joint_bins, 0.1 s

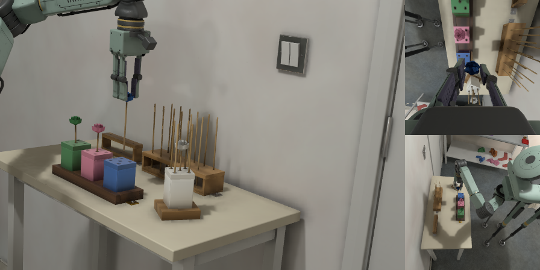R joints -56 118 62 110 55 103 24, 602 -57 253, 2 2 -100, 100 2 2, 31. Torso joints 618. Base. Camera -317 -1263 520, 68 69 -23, 72 -68 8

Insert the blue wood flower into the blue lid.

133 125 125 131 128 130 119 58 128 128 128 128
